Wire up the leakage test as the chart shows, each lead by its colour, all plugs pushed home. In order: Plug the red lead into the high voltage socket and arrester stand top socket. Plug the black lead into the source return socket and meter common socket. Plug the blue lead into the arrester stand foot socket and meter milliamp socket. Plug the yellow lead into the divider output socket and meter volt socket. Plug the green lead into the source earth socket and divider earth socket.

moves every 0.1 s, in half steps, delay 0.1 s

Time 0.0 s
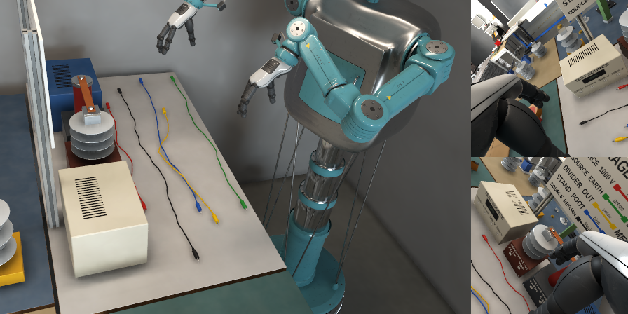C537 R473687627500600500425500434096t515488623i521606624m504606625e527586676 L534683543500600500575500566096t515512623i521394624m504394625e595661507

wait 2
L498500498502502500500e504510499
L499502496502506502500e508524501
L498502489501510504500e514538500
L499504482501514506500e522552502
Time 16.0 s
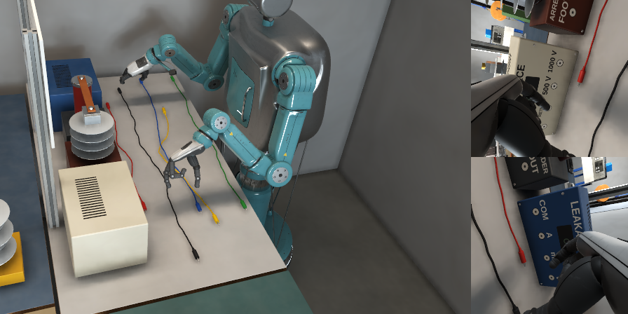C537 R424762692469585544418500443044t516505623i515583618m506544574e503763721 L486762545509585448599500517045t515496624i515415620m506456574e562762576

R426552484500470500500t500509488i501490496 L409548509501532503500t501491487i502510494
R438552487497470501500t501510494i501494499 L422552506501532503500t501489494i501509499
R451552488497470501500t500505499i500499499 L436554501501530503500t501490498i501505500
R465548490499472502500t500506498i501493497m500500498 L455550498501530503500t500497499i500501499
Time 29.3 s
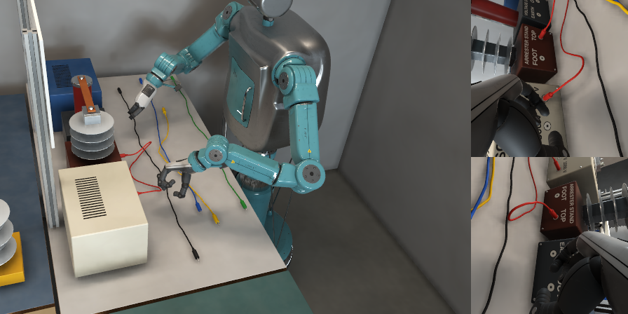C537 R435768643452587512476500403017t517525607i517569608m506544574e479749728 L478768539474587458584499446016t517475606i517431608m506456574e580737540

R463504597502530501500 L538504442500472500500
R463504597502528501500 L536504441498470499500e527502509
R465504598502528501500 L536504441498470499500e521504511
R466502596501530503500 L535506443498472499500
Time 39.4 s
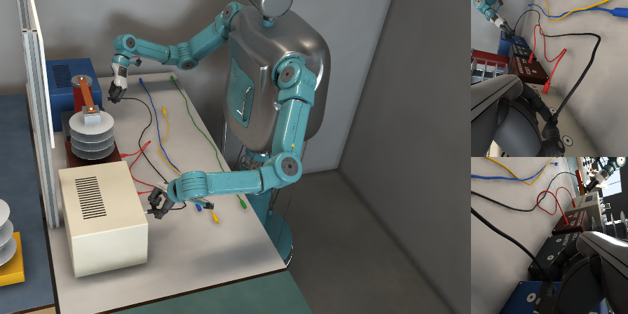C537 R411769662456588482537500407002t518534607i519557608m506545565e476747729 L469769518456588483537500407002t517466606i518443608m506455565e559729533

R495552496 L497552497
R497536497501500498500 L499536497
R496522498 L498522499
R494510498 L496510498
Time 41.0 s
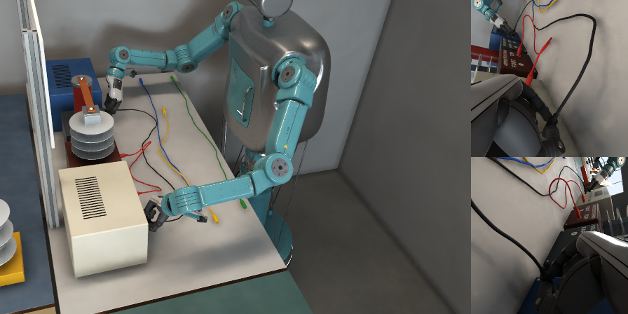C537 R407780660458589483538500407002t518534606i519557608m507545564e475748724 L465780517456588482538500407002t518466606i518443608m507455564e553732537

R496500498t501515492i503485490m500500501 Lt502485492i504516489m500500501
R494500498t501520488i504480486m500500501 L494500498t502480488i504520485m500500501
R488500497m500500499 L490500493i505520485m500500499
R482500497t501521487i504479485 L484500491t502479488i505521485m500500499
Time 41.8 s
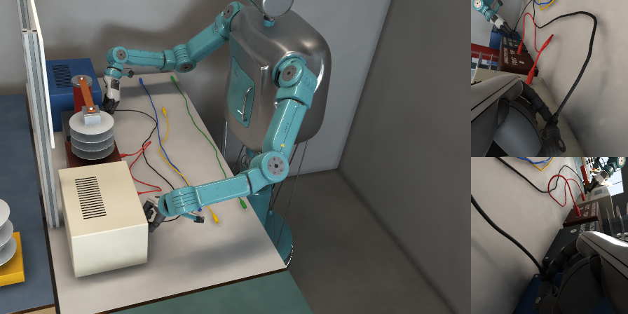C537 R405780659458589483538500408002t519534606i519556608m507545563e473746722 L463780516456588482538500407002t518466606i519443608m507455563e550732537

L489496491
R484496496 L488496493
R485498494 L485498494
hold
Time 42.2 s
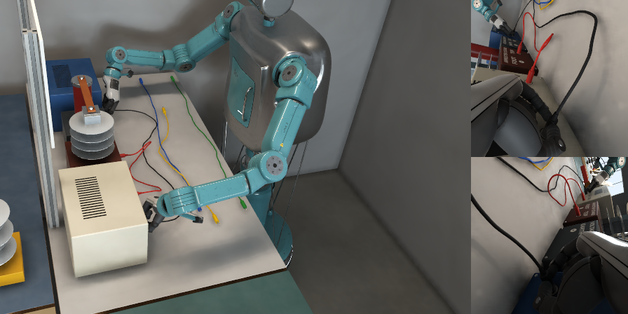C537 R405780659459589483538500408002t519534606i519556608m507545563e473746722 L463780516456588482537500407001t519466606i519443608m507455563e548731538

R484500496
R483500495 L486498492
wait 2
R490500498t501519488i503481487 L492500494t500482489i504519487
R496500500t500509495i501491495 L496500498t500491496i502510495
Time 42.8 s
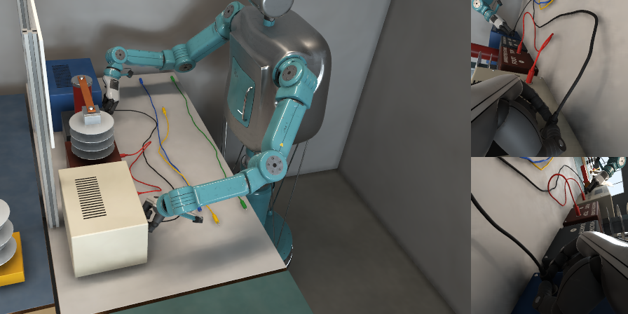C537 R405780659458589483538500408002t519534606i519556608m507545563e472746722 L463780516456588482537500407001t519466606i519443608m507455563e548731538

R496500498t500499500i500499500 L499500497t500501500i500501500
R498498499i500501500 Li500499500
R504484502t500498500i500502500 L502494501t500502500i499498500
R511470505500502500500t500497500i500503500 L506486502500496500500t500503500i500497500
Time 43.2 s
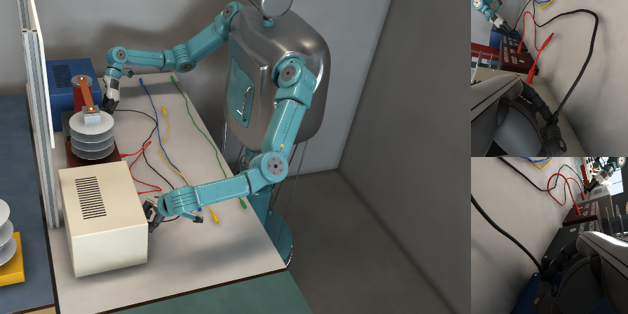C537 R405780659458589483538500407003t520533606i519557608m507545563e473746722 L463780516456588482538500407003t519467606i519442608m507455563e549732537

R524456510500516500500t500496500i500504500m500500501 L512476503500484500500t500504501i499496499
R539450516501530503500t499492501i499510500m500499505e536520528 L516470504500470500500t499509501i499490499m500501505
R556454526501538503500t498494501i498509500m500500506e552528535 L520468509500464500500t498506501m500502507
R569466538501540503500t498496500m500500506 L524464510497462501500t498504499i499494500m500502507
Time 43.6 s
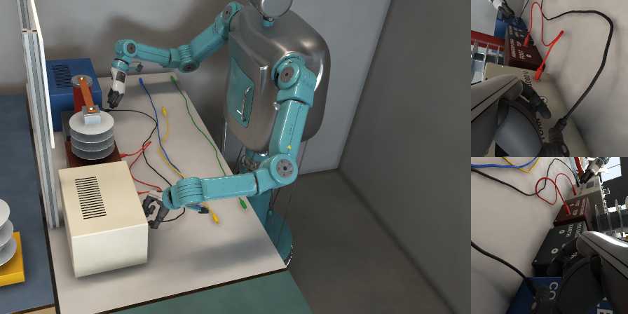C537 R409771661455589488527500404010t520528607i519562608m507544565e477748727 L465776516458588477548500412010t519472607i518437607m507456564e557732536

R560486563500540500500m500500506 L533464514497462501500m500500506
R542500585500538500500t499500499m500499505 L542466518499462502500
R521508598501538503500e571508554 L551480524500462500500m500499503
R510512600501538503500e568506544 L552492531500462500500
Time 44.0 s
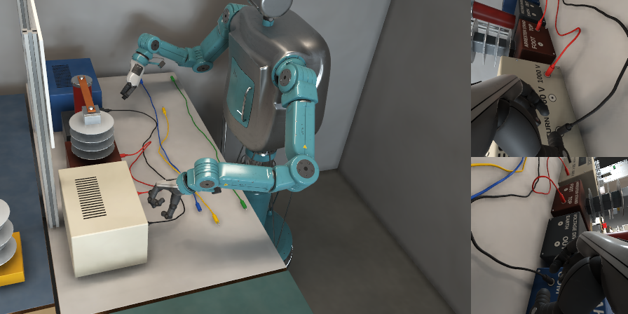C537 R422768677453588503495501400017t517524606i517569608m507544573e491753738 L473767519467587463573499432016t517475606i517431607m507457573e572730534

R503512601502538501500e561502537 L548502540499462502500
R498512603502538501500e555500530 L545504547499462502500
R496510602503540503500 L538506553500460500500
R494512602503540503500 L536506554500460500500
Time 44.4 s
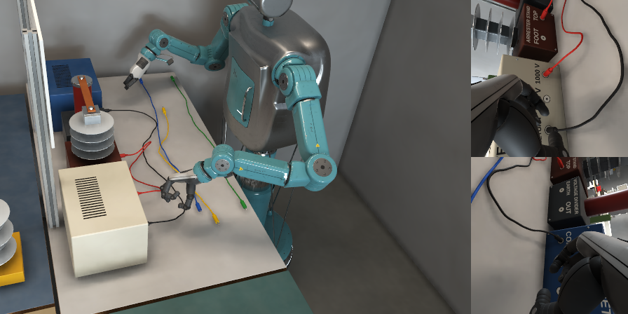C537 R422770699454587516467501405017t517525606i517569608m507543574e505754747 L484768528478586454589499454017t517475606i517431607m507456574e585728535

R494512602502540501500 L531506554499460502500
R496510602502538501500 L531508554497460501500
R496510602503538503500e537504500 L528508553498462499500
R496512601503540503500e531508494 L525506550498462499500
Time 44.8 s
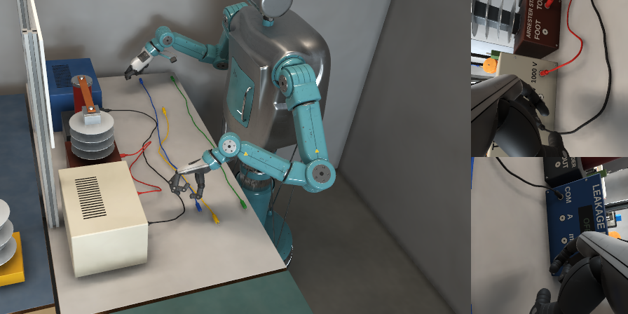C537 R422772721460587530442501418017t517525606i517569608m507543574e515753750 L491769539491586449598500482017t517475606i517431607m507456574e588739543

R496512596502540501500e523506492 L522506546498460499500
R495512594502540501500e517506492 L521506542497460501500
R495512583503538503500e511508485 L519508536497462501500
R498514571503538503500 L515510530498462499500
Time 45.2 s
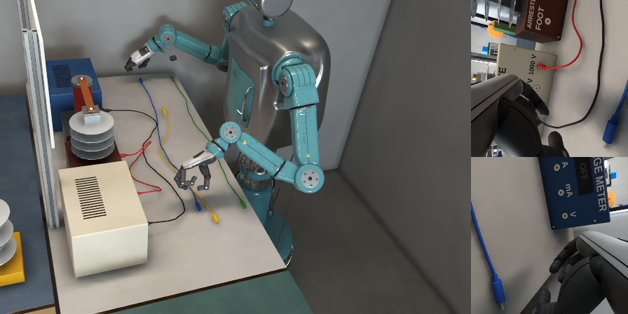C537 R421774740468586540423501436017t517525606i517569608m507543574e520754749 L496770547504585448600500507017t517475606i517431607m507456574e584750554

R496514555501540503500 L510512524498462499500
R496516540501538503500 L507514518498464499500
R500512522502524501500 L504510510498478499500
L501504503500492500500
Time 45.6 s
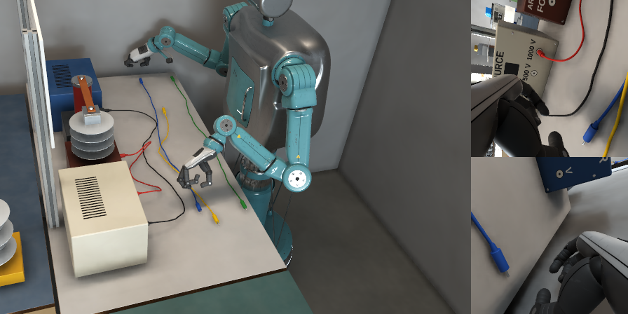C537 R421778753480585548408499462017t517525606i517569608m507543574e520757744 L500773553519585451593500536017t517475606i517431607m507456574e578758565

hold
hold
L500500500 B500501500
B497508500
B494518500
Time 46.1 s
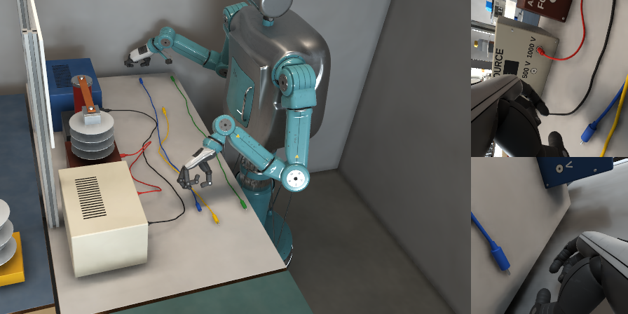C537 R421778753480585549407500463017t517525606i517569608m507543574e520758742 L500773553519585451593500537017t517475606i517431607m507456574e577758566

B493523500
B495517500
hold
hold
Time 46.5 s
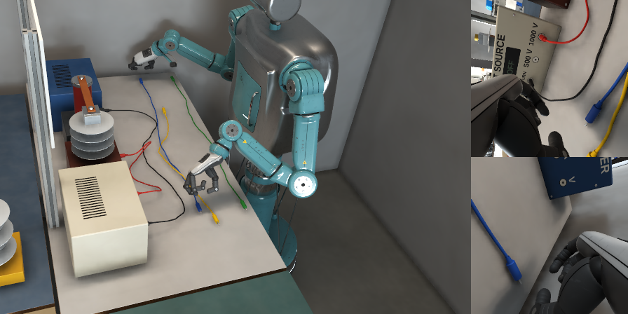C537 R427777746480585549407500463017t517525606i517569608m507543574e525758736 L505773546519585451593501537017t517475606i517431607m507456574e582758560

hold
R501498498
hold
hold
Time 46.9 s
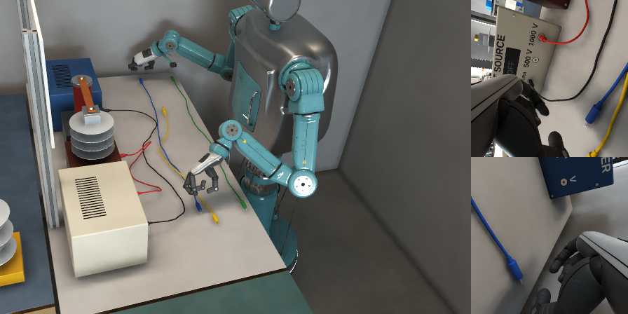C537 R427778747480585549407500463017t517525606i517569608m507543574e525758736 L505773547519585451593500537017t517475606i517431607m507456574e582758560

hold
hold
R503516493500502500500 L498524506
R504534484500504500500 L493548510500502500500
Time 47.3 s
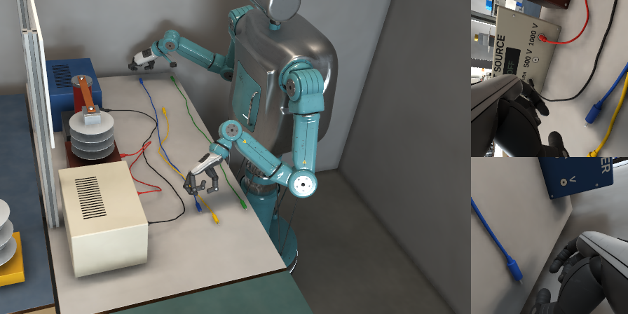C537 R427778747480585549407500463017t517525606i517569608m507543574e525758736 L505773547519585451593500537017t517475606i517431607m507456574e582758560

R506546481500504500500 L490562513500504500500
R505548483500504500500 L492566514
R503544488 L496558509500502500500
R502536494500502500500 L498546504
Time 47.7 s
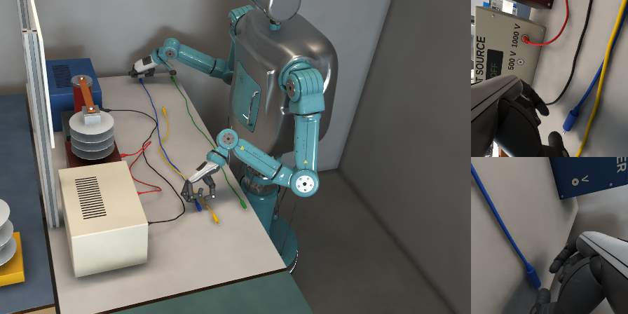C537 R428786744482585550406500466017t517525606i517569608m507543574e528760732 L503785549519585451593500536017t517475606i517431607m507456574e585759563

R500520500 L499526502
L499510502
R500502500i500501500
hold
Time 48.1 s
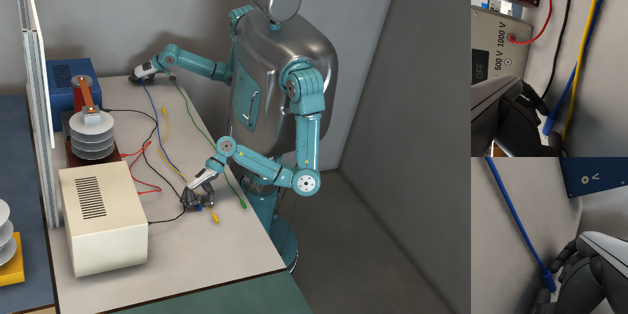C537 R428791743482585550406500467016t517525606i517568608m507543574e529761730 L503791550519585450594500535017t517476606i517431607m507456574e587760564

Rt500503500i500497500 Lt501497500i500502500
R501500498t500505500i500495500 Lt501495500i501505500
L497500501
R501500498i500495500 Li501504500
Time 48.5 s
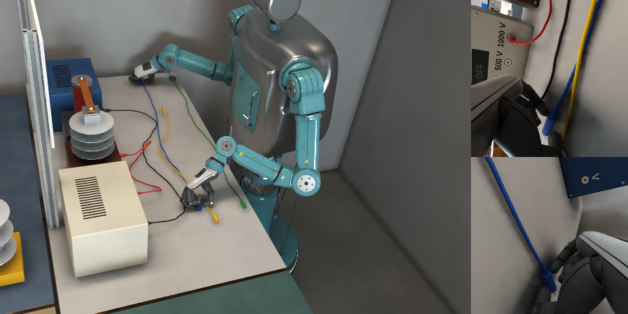C537 R428791743482585550406500467013t517527606i517566608m507543574e529761730 L503791550518585450594500535014t517474606i517433607m507456574e587760564

Rt500502500i500495500 Li500504500
Lt501498500i500504500
Rt501502500i501495500 Lt501497500i500504500
Rt501503500i501495500 Lt501496500i501504500
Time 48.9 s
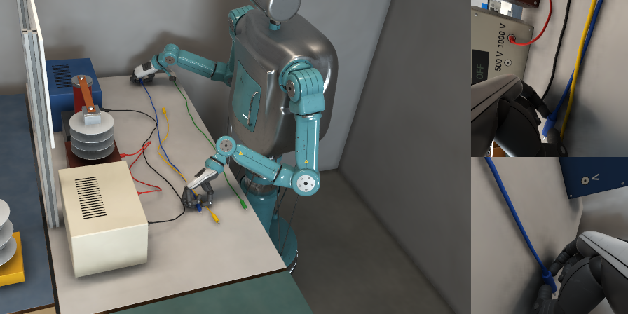C537 R428791743482585550406500467007t517530606i518561608m507543574e529761730 L503791550519585450594500535008t517471606i518438607m507456574e586760564

Rt500503500 Lt500496500i500504500
Rt500504500i501495500 Lt500496500i500504501
Rt500500499i500499499 Li500504501
Rt500503498i500496498m500500498 Lt500499499i500502499
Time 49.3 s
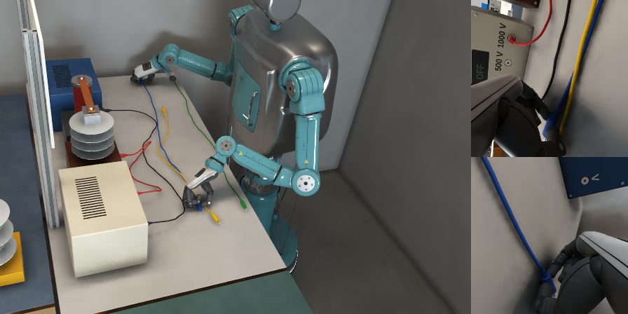C537 R428791743482585550406500467003t518533607i519557608m507543574e529761730 L503791550518585450594500535003t517467607i518442608m507456574e586760564

Rt501506496i501494496m500500497 Lt501496497i501505497m500500498
R500496500t501504498i501496498m500500497 L503498499t501492496i501507496m500500497
R500488500t500501499i500498499m500500497 L502488501t501493497m500500497
R500476500500494500500m500500497 L500476500500506500500t501496498i501505498m500500497
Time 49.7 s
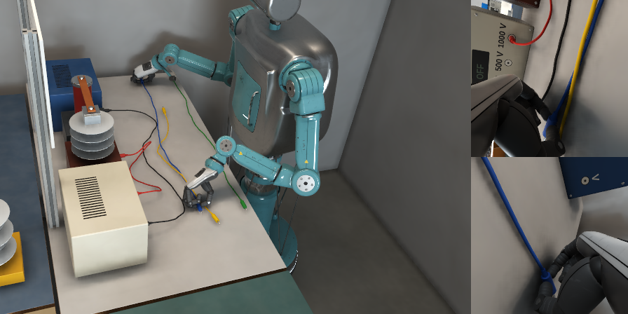C537 R428791743482585550406500467002t518533606i519557608m507543572e529761730 L503791550518585451594500535002t517467606i518443608m507456573e586760564

R498468499500478500500m500500497 L498466499500520500500t501497498i501504498m500500497
R497460497501466498500m500500497 L495458502500532500500m500500497
R497456492499462497500 L490452509503538499500m500500497
R494452484498460499500i501497498m500501498 L479448513503538499500m500500497e492474451
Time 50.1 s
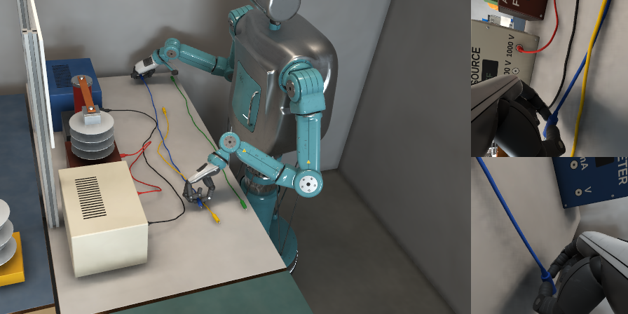C537 R427784742476585547411501454002t518533606i518557608m507544568e529758737 L502784550512585449597500523002t518466606i519443608m507456569e588757560

R488450471498460499500t500502499i501496498m500501498 L467448521501538498500t500496498m500500497e477480456
R484452461499460497500t500503498i501495497m500501498 L460452529501538498500t500497498m500499498e465488465
R482458451499460497500t500502499i501496498m500501497 L451460534503538499500
R480464446498460499500t500503498 L446468536503538499500t500496498
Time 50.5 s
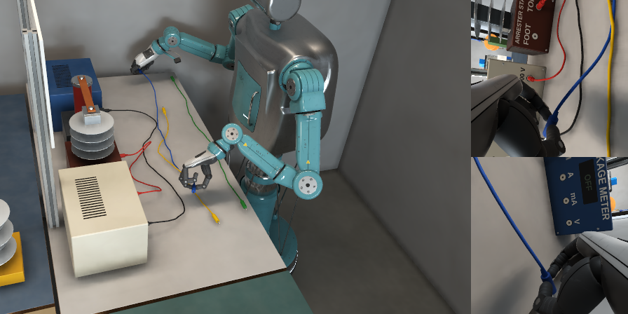C537 R425774736465585538428501430002t518534606i519557608m507545565e525750749 L496773555498585448600499495002t518466606i519443608m507456565e583753551

R479472441498460499500t500502499e456480516 L444476539503538499500t500497499
R478478439499460497500i500495497 L442480540502538501500t500496498
R477482436499460497500t499500499i500497498 L439484541502538501500t500497498
R475484437498460499500m500499501 L440486540503538499500t501496498i501505498m500500499
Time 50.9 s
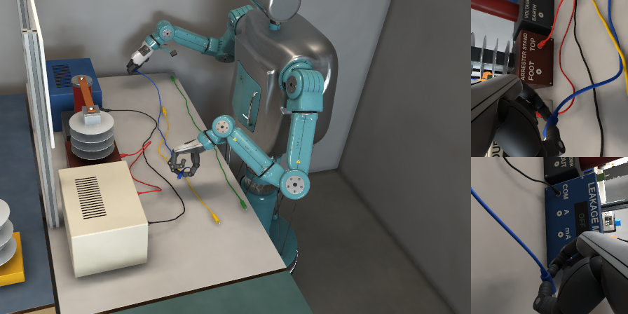C537 R420768723456586526452502413003t518534606i519557608m507545563e515745753 L483768563484586451594498467002t518466606i519443608m507455565e572752548

R475486437498460499500t500502499i501496498 L440486540503538499500t500497498i500504498
R472488438498460499500t500503499 L439488537504538500500t501496498i501505497
R471490440499460497500t500504498i501495497 L438490534504538500500t501495498
R470492444497460497500m500501499 L437490530502540501500i501506496m500500499
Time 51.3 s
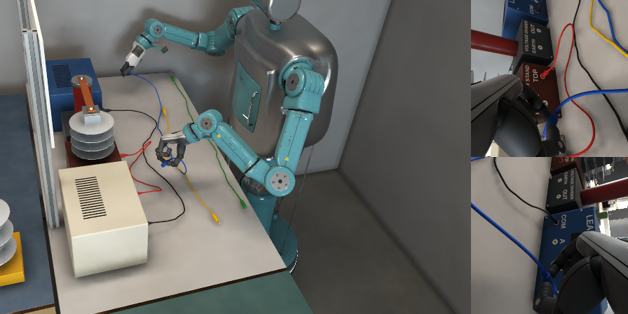C537 R415765709451587512479502402002t518533606i519557608m507544564e503741754 L470765572473587458582498442002t518466606i518443608m507455564e560749547

R467494449496460498500t500505497i501494496e437490469 L440492524502540501500t501494497i501507497
R467496455498460499500e439492463 L444496520503538499500t500493496i501507496
R468498463498460499500t500506497i502492496e440488462 L448498510503538499500
R469500472498462499500e443484461 L453500504502538501500
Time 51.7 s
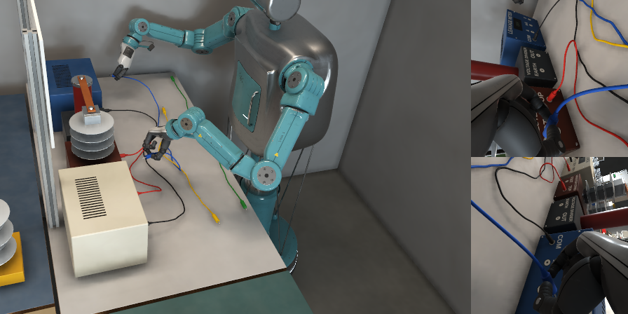C537 R408764698452587497508501400003t518534606i518557607m507545563e489738748 L457764578463587469562499422002t518466607i518443608m507455563e549745546

R470504479499462497500 L460502496502538501500
R474504485501466498500 L468504493502532501500
R479504489500480500500 L475504492502518501500
R485502494t500505498i500493497 L483504495
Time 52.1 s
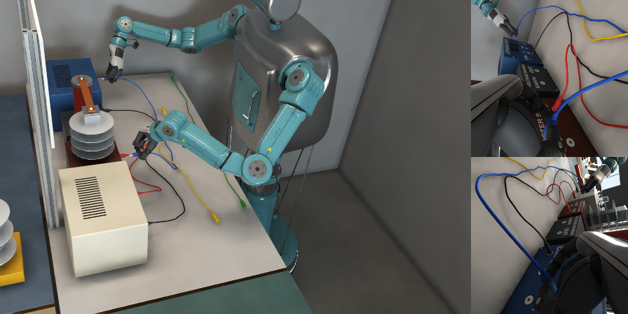C537 R402764693456588483535500406002t518534606i520557608m507545563e478734739 L448764578456588481539499408002t518466606i518443608m507455563e541740545

R493502497t500503499i500495498 L493502497t501494497
Rt500502499i500496498m500500501 Lt501496498i501505498
Ri500496498m500499501 Lt501497498i501504498
Rm500499502 L500500500t500497498m500500501
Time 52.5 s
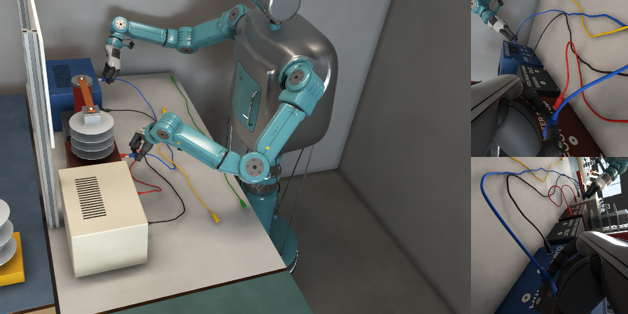C537 R400765692456588482538500407002t518534606i519557608m507545563e475733737 L445764577455588482537500407002t518466606i518443608m507455563e539739545

hold
Lm500500502
L499500502
R499500502
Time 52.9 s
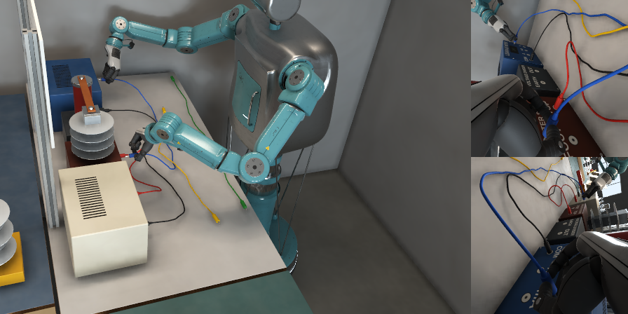C537 R400765692456588482538500407002t518534606i519557608m507544565e476733737 L445764577455588482537500407002t518466606i519443608m507455564e539739545

hold
hold
hold
R497528497501500498500 L496528498
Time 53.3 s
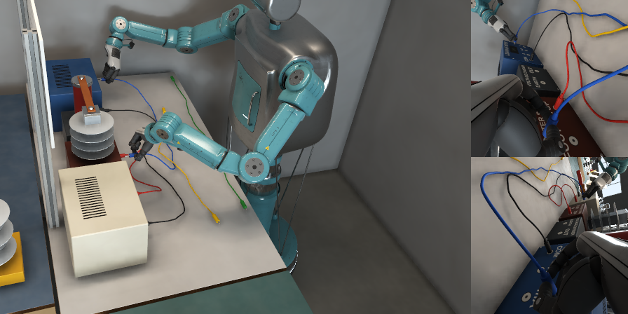C537 R399765692456588482538500407002t518534606i519557608m507544565e476733737 L445764577455588482537500407002t518466606i519443608m507455565e539739545

R495556496 L494556500500502500500
R495566496501500498500 L494566500
R495556496502500496500 L496556498500502500500
R497540497 L498540499500502500500
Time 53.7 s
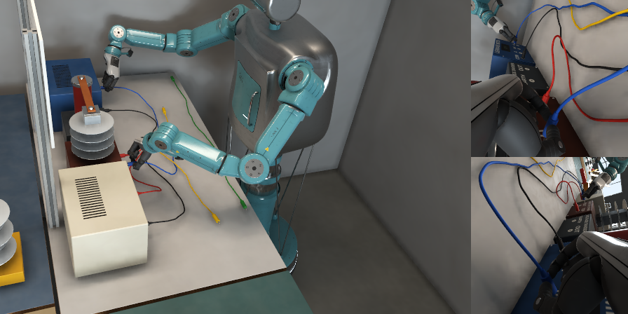C537 R399775691457589482537500407002t518534606i519557608m507544565e476735735 L444775577455588483536500407002t518466606i519443608m507455565e540741547

R499524497 L498524499
R496512498 L496512498
R494504498 L494504498
R493500495 L492500499
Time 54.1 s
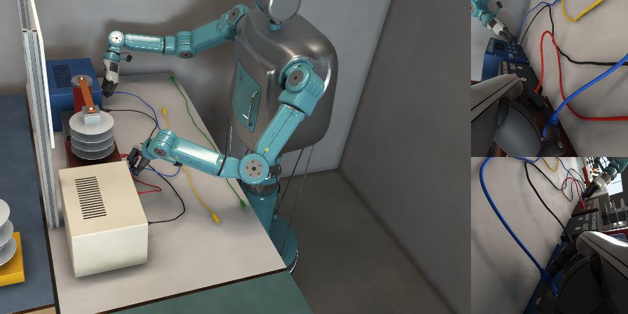C537 R398780691458589483537499407002t518534606i519557608m507544565e475736732 L443780577455588483536500407002t518466606i519443608m507455565e540743549

R493502495 L491500501
R493502495 L492502499
R494500498 L494500500
R494500498 L494498498
